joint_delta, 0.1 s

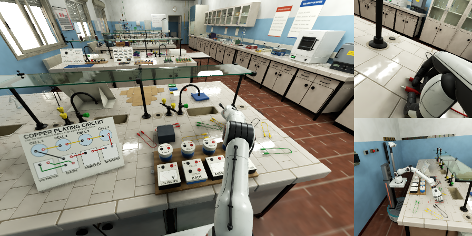R joints 29 58 57 -61 36 89, 814 -489 901, 36 -9 -93, 13 -98 14, 5, tips 25 47 155, 26 86 157, 9 62 105, -14 58 94, -30 56 85. Torso joints 516. Base. Camera 29 138 1599, 80 -15 -59, -18 -98 0

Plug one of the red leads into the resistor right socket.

R500500500499500501495t500505500i500495500m500500499r500500499l500500499 B500500500
